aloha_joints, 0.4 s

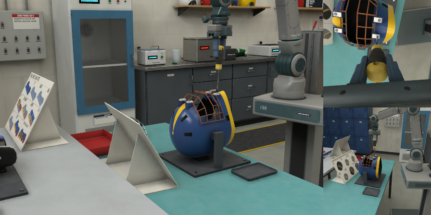R joints 14 5 -3 105 0 69 74, 455 -123 1213, 1 -1 -100, -100 3 -1, 31. Torso joints 596. Base. Camera 1719 821 1331, -68 -70 -22, -71 70 -1
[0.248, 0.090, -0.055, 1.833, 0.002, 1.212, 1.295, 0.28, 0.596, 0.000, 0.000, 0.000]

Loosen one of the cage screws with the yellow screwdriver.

[0.262, 0.089, -0.039, 1.843, -0.005, 1.202, 0.983, 0.19, 0.595, 0.000, 0.000, 0.000]
